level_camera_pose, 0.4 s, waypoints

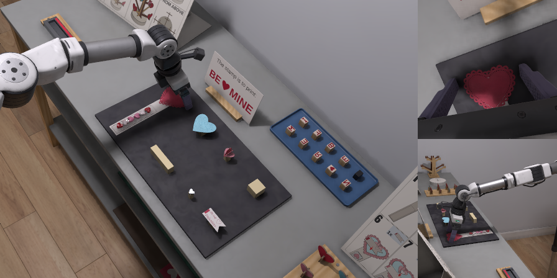R 6 1016 856, 23 97 12, 51 -2 -86, 98. Base. Camera 1040, 7 82 57, 100 -9 0
R502754464523597512551498414098 B500500500

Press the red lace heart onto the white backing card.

R502754464523597512551498414092
